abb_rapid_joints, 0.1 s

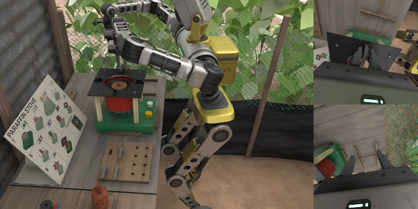R joints 112 69 -104 100 -81 95 42, 423 -363 236, 0 0 -100, -20 -98 0, 64. L joints 109 -10 -96 75 -70 86 -18, 374 -137 247, 1 -1 -100, -98 20 -1, 22. Torso joints 396. Base. Camera 363 1114 947, -10 -79 -60, -99 13 0
T_ROB_R: MoveAbsJ [112.3,68.9,-104.4,100.4,-81.1,95.2,42.4], vmax, fine, tool0;
T_ROB_R: g_MoveTo 63.6;
T_ROB_L: MoveAbsJ [109.1,-10.4,-95.5,75.0,-69.8,86.0,-17.5], vmax, fine, tool0;
T_ROB_L: g_MoveTo 22.2;
Set_torso [396.4];
Set_base [0.0,0.0,0.0];

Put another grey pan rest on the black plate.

T_ROB_L: MoveAbsJ [109.7,-10.5,-95.4,74.7,-69.1,86.2,-17.7], vmax, fine, tool0;
